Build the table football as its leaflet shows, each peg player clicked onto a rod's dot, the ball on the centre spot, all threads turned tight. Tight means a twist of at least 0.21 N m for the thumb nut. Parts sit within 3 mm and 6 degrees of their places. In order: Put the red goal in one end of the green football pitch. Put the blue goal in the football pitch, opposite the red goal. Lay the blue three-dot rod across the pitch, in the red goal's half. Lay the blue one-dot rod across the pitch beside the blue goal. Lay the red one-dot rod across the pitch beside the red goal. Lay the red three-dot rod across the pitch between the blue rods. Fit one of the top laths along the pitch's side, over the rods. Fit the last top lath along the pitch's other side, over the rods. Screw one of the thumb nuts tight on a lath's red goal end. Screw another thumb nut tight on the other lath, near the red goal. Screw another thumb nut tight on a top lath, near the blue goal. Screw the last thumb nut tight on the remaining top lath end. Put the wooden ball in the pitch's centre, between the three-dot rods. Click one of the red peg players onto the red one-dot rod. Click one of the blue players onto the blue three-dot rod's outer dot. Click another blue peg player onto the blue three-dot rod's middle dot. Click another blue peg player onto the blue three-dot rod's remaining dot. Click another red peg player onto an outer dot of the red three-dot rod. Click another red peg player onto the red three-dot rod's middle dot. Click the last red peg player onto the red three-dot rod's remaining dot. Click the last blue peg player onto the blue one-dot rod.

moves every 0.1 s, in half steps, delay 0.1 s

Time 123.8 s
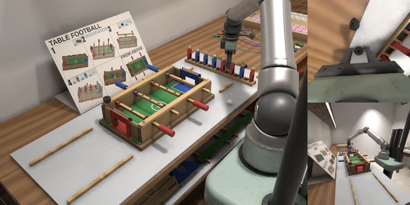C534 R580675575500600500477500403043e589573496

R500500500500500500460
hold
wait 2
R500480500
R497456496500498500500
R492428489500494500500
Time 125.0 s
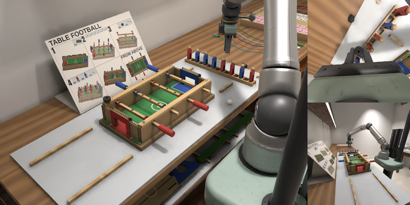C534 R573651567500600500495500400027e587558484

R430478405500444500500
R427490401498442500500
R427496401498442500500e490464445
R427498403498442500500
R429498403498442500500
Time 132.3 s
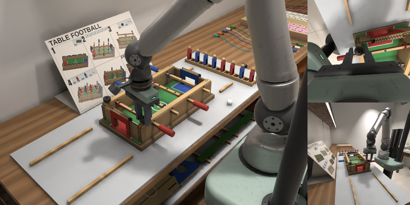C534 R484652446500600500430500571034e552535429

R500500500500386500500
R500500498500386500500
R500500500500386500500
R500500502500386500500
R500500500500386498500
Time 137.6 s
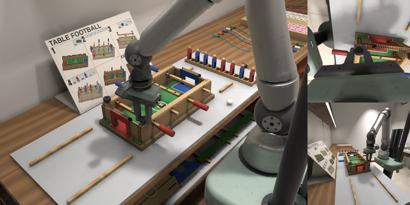C534 R484652447500600500421500562027e552536430

R500500498500576500500
R500500498500540500510
R500500500500516500507
R500500500
hold
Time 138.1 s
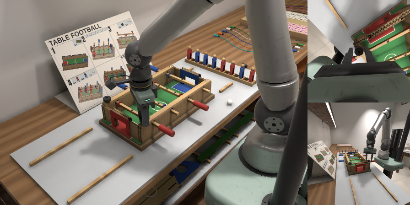C534 R484652446500600500470500595034e552536428

R500500500500490500500
R500500500500450500500
R500500500500410500500
R500502500500390500500e504500514
R500502500500386500500
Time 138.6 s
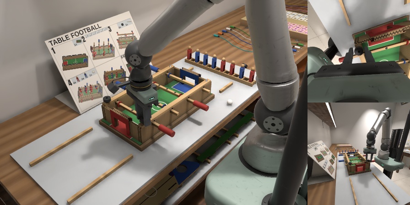C534 R484652446500600500438500579034e552536429

R500500502500386500500
R500498500500386500500
R500500500500386500500
R500500500500386500500
R500500500500386500500
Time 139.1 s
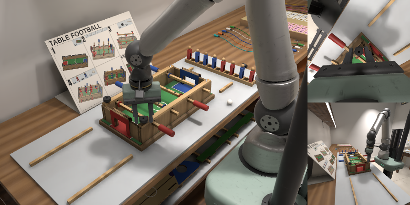C534 R484652446500600500402500482034e553536432

R500500500500386500500
R500500500500386500500
R500500500500386500500
R500500500500386500500
R500500500502386500500e503502518
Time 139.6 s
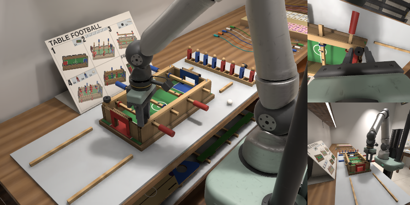C534 R484652446500600500470500405034e553536434

R500500500502386500500
R500500500500386500500
R500500498500386500500
R500500500500386500500
R500500500500386500500
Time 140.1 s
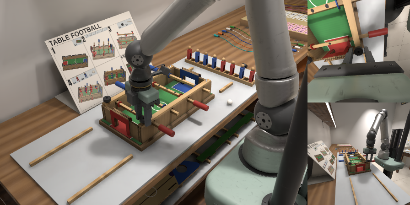C534 R484652446500600500570500429034e554536438

R500500500500386500500
R500500500502386500500
R500500500502386500500e507508531
R500500500500386500500
R500500502500392500500
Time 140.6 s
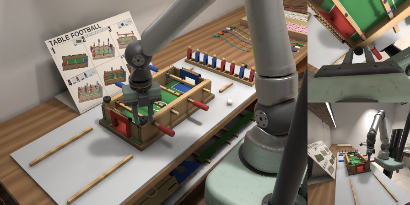C534 R484652446500600500596500529034e556538445

R500500500500424500500
R500502500500462500488
R500502500500484500500
R500500500
hold
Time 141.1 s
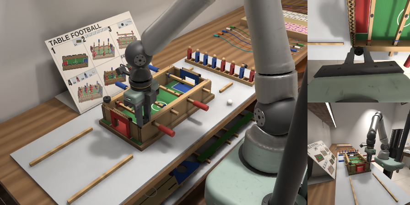C534 R484652446500600500562500578027e557540451

hold
R500500500500502500494
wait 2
R500500500500548500500
R500500500500596500500
R500500500500612500500
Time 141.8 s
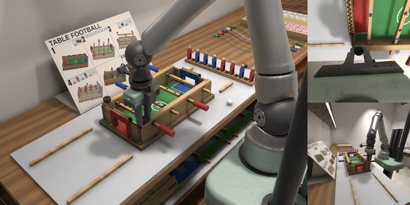C534 R484652446500600500573500568026e556539449

R500500500500614500500
R500500500500614500500
R500500500500614500500
R502500500500614500500
R502500500500614500500
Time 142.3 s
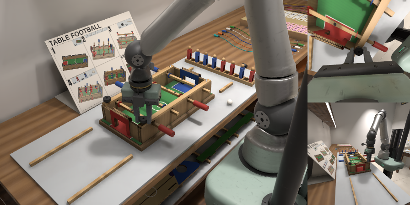C534 R484652446500600500595500468026e554537441

R502500500500614500500
R502500500500614500500
R502500500500614500500
R502500500500614500500
R502500500500614500500
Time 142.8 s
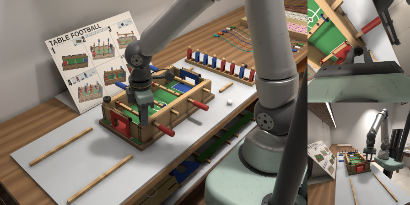C534 R484652446500600500515500401026e553536436

R502500500500614500500
R502500500500614500500
R502500500500614500500
R502500500500616500500
R502500498498614500500
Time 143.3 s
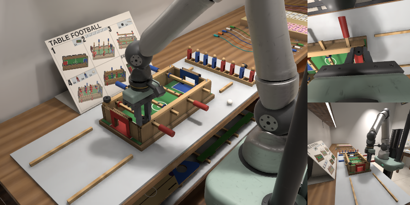C534 R484652446500600500427500432026e553536432

R502500498498614500500
R500500500500614500500
R500500500500614500500
R502500500500614500500
R502500500500614500500
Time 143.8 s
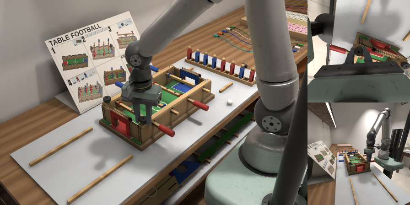C534 R484652446500600500410500543026e552536430

R502500500500608500500
R502500500500576500500
R502500500500540500510
R502500500500516500509
hold
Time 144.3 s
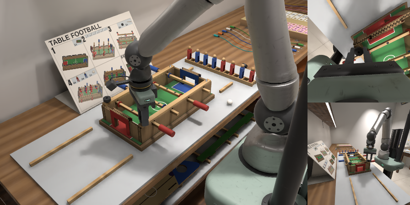C534 R484652446500600500466500594026e551536428

hold
R500500500500492500500
R500500500500452500500
R500500500500408500500
R500500500500390500500
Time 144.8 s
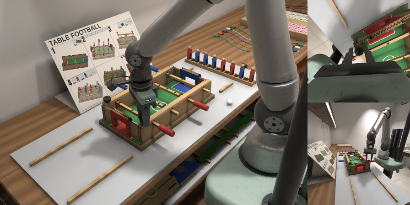C534 R484652446500600500455500590035e552536429

R500500500500386500500e502500516
R500500500500386500500
R500500502500386500500
R500500500500386500500
R500500500500386500500
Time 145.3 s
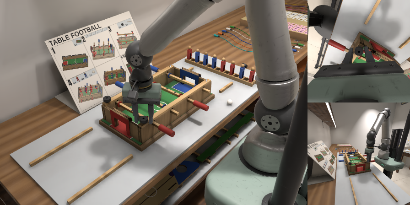C534 R484652446500600500401500515035e552536432

R500500500500384500500
R500500500500384500500
R500500500500386500500
R500500500502386500500
R500500500502386500500
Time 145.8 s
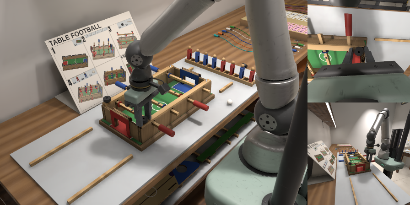C534 R484652446500600500450499413035e553536434

R500500500500386500500
R500500500500386500500
R500500500500386500500
R500500500500386500500e505504521
R500500500502386500500
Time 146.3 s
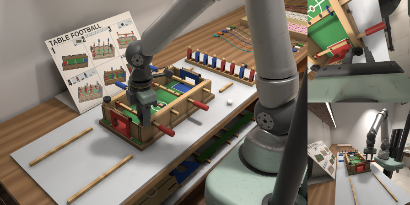C534 R484652446500600500554500416035e554536437

R500500500502386500500
R500500500500386500500
R500500502500386500500
R500500500500386500500
R500502498500386500500e507510535
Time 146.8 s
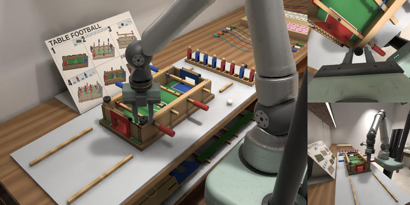C534 R484652447500600500600500508035e555537442

R500500500500392500500
R500500500500424500500
R500500500500462500488
R500500500500486500500
R500500500500496500500
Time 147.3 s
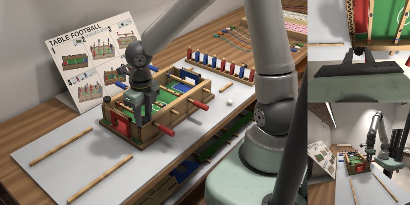C534 R484652446500600500564500577030e557539450

R500500500500500500493
hold
hold
R500500500500548500504
R500500500500596500500
R500500500500612500500
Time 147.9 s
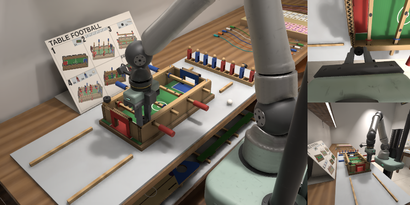C534 R484652446500600500573500568027e556539449

R500500500500614500500
R500500500500614500500
R500500500500614500500
R500500500500614500500
R500500500500614500500
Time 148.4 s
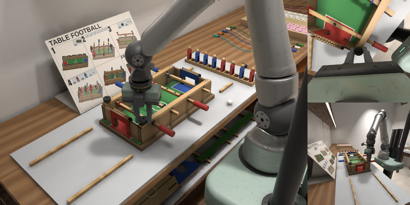C534 R484652446500600500598500478027e554537440

R500500500500614500500
R502500500500614500500
R502500500500614500500
R502500500500614500500
R502500500500614500500
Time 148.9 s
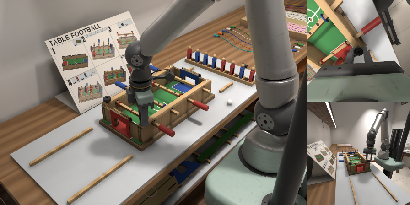C534 R484652446500600500515500401027e553536435

R502500500500614500500
R502500500500614500500
R502500500498614500500
R502500498498614500500
R502500498500614500500
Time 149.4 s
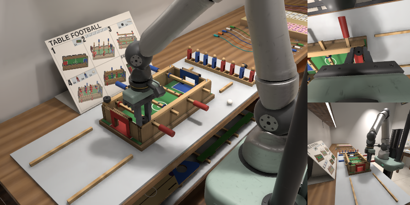C534 R484652446500600500420500440027e552536432

R502500498500614500500
R500500498500614500500
R500500498498614500500
R500500498498614500500
R500500498500614500500
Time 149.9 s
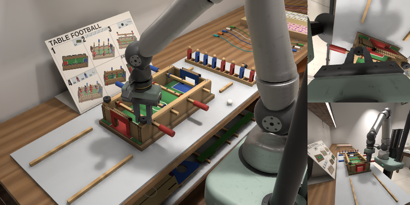C534 R484652446500600500410500543027e552536430

R500500500500608500500
R500500500500576500500
R500500500500540500510
R500500500500516500507
hold
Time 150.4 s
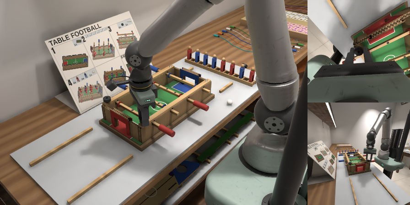C534 R484652446500600500466500594027e551536428

R500500500
R500500500500492500500
R500500500500452500500
R500500500500408500500
R500500500500388500500
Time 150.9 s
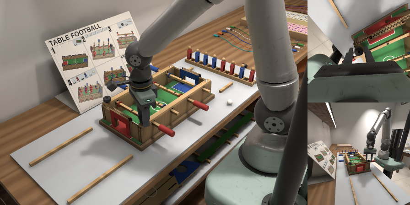C534 R484652446500600500456500590034e551536429

R500500500500386500500e504500516
R500500500500386500500
R500500500500386500500
R500500498500386500500
R500500500500386500500
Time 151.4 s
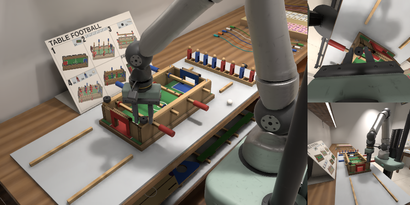C534 R484652446500600500400500504034e552536431

R500500500500386500500
R500500500500386500500
R500500500500386500500
R500500500500386500500
R500500500502386500500
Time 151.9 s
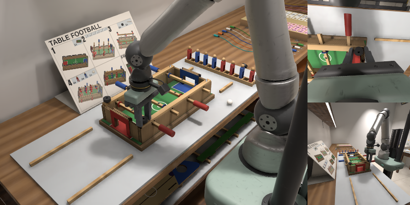C534 R484652446500600500450500413034e553536434

R500500502502386500500
R500500500500386500500
R500500500500386500500
R500500500500386500500e505504521
R500500500500386500500
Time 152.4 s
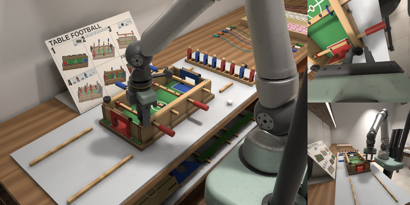C534 R484652446500600500553500415034e554536437

R500500502502386500500
R500500498502386500500
R500502500500386500500
R500500502500386500500
R500500500500386500500e507508535
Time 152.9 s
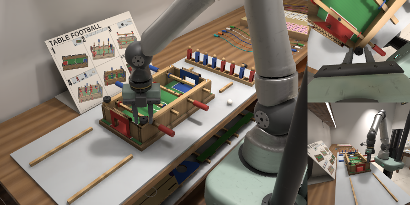C534 R484653446500600500600500508034e555537443

R500500500500392500500
R500500500500426500500
R500500498500462500493
R500500500500484500500
R500500500500496500493
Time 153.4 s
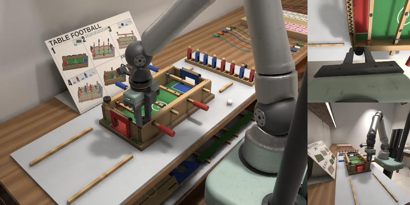C534 R484652446500600500564500577028e556539450

hold
hold
hold
R500502500500548500500
R500502500500596500500
R500502500500614500500
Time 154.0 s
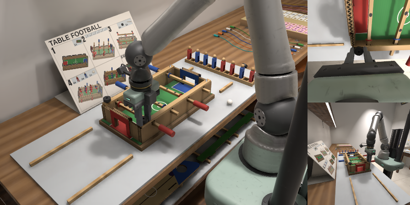C534 R484652446500600500573500568027e556539448

R500502500500616500500
R500500500500614500500
R500500500500612500500
R500500500500614500500
R500500500500616500500
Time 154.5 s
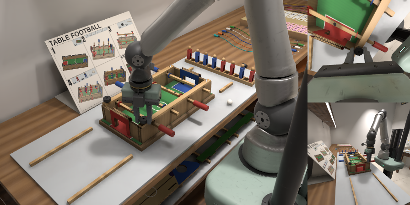C534 R484652446500600500595500468027e554537440

R502500500500614500500
R502500500500614500500
R502500500500614500500
R502500500500614500500
R502500500500614500500
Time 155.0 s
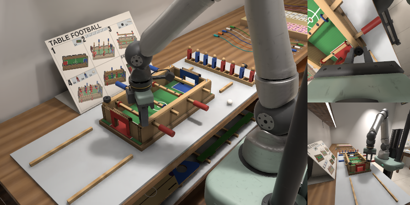C534 R484652446500600500515500401027e553536435

R502500500500614500500
R502500500500614500500
R502500500500614500500
R502500500500614500500
R502500498500614500500
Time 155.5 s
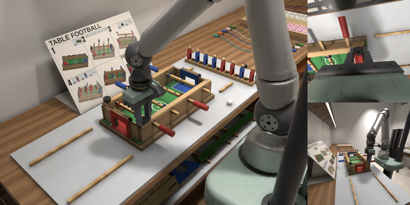C534 R484653446500600500420500440027e552536432

R502500498500614500500
R500500498500614500500
R500500498500614500500
R500500500500616502500
R500500500500616502500
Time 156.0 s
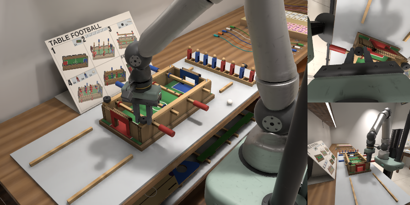C534 R484653446500600500409500542027e551536430

R502500502500608500500
R502500500500576500500
R500500500500542500500
R500500500500518500500
hold
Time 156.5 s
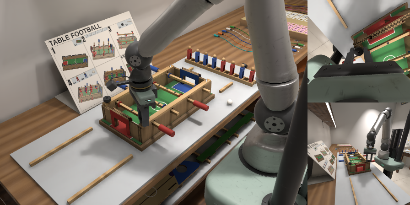C534 R484653446500600500467500595028e551536428

hold
R502500500500500500510
R502500500500500500507
R500500500
hold
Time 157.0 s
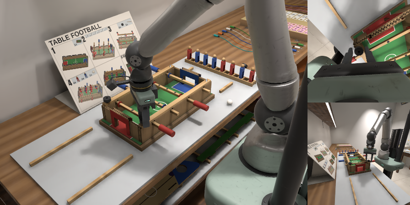C534 R484653446500600500469500595036e551536428

hold
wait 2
R500482500
R503462504
R522448523498498500500
R541450547496496503500
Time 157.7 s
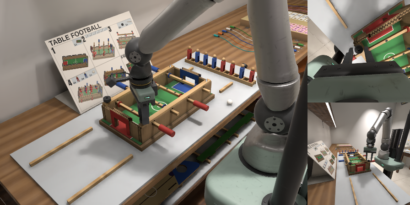C534 R484649447500600500469500595034e554535427

R562470568497492505500
R575492582497490505500
R579502588495490505500
R577506588495490505500
R579508588497490505500
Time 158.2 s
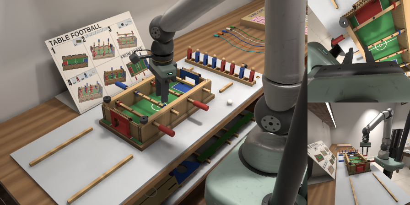C534 R501642465496600496462502593034e566533425

R580510589497490505500
R579508588497490505500
R577508588497490505500
R579508588497490505500
R579510588497490505500
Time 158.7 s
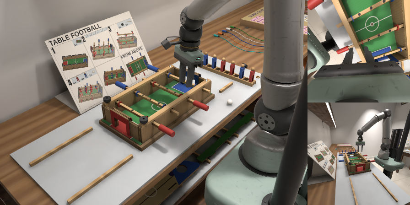C534 R523644490491599491454504589034e566533432

R579508588497490505500
R579508588497490505503e497516565
R579508588497492505500
R579508588497492505500
R577508588499490506500
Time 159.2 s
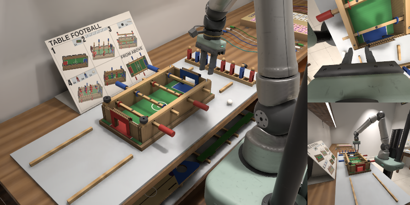C534 R543646511488598487446505584037e564537448

R580508589499490506500
R579508588497490507500
R577510588497490507500
R577510588497492507500
R577508588497492507500
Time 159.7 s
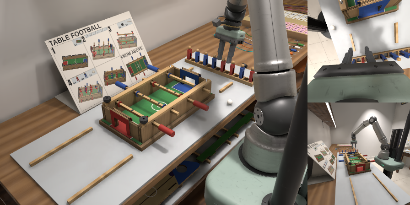C534 R566648538483597482438503578037e567547470

R579508588499490504500
R579512586499490506500
R577518586499492506500
R575528584499492506500
R565540573499492506500
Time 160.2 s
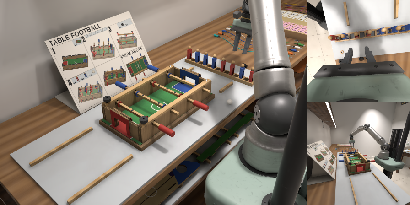C534 R588651562479595477431502573037e578567492

R553552557499494504500
R529552534
R511542517
R503522506
hold
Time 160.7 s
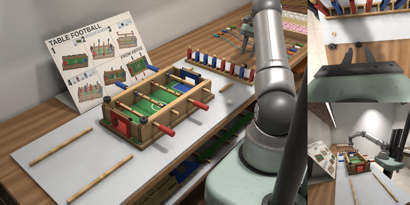C534 R600663575477594475428500569037e588589505

hold
hold
hold
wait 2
R497516496
R493530491
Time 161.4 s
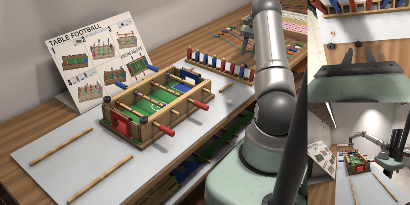C534 R600664575477594475428500569037e588589505

R490540489
R490542487
R492536489
R493524493
R498512498
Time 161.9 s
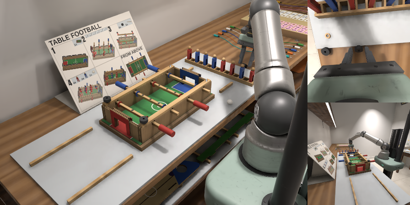C534 R598674572477594475428500569037e587588505

R500504500
R500500500
R500500500500498502463
hold
R500500500500500500500
